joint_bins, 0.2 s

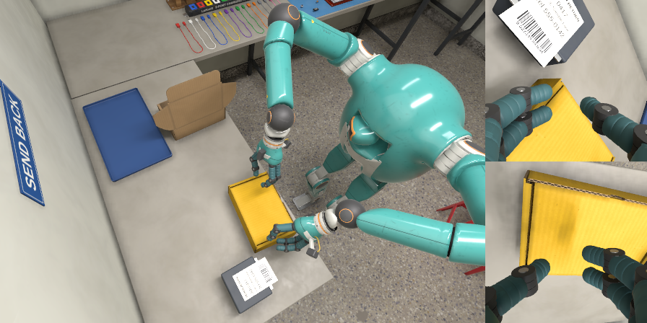R joints 136 54 -108 100 108 -54 -31, 542 -46 153, 26 20 -94, -18 97 16, 30, tips 0 -24 145, 12 23 147, -12 23 147. L joints 135 68 -121 114 -120 36 52, 605 147 140, 65 -22 -72, 50 -60 63, 26, tips 0 22 146, 12 -21 147, -12 -21 147. Torso joints 435. Base. Camera 817 239 956, -27 -40 -88, -87 49 5

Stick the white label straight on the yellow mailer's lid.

124 125 130 117 131 123 115 60 128 128 128 128 128 128 128 128 128 122 134 132 132 110 138 164 51 128 128 128 128 128 128 128 128 128 128 128 128 128
